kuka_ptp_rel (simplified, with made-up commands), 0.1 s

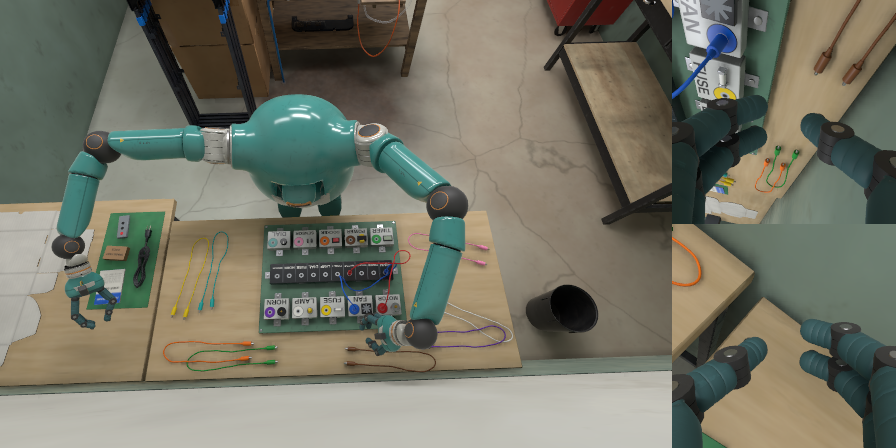R joints -22 97 25 84 136 -28 13, 526 -601 967, 80 15 -58, 47 -77 44, 21, tips 0 -20 146, 12 19 147, -12 18 146. L joints 129 59 -125 69 -25 67 22, 593 199 977, -5 -43 -90, 98 16 -13, 22, tips 0 20 145, 12 -19 147, -12 -19 147. Torso joints 434. Base. Camera 644 110 1951, -38 1 -93, 3 100 -1

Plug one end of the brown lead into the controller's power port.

R: GRIP(21.2)
L: PTP_REL {A1 -0.80, A2 -0.05, A3 -0.36, A4 -0.50, A5 2.09, A6 -0.85, A7 6.60}
L: GRIP(22.0)
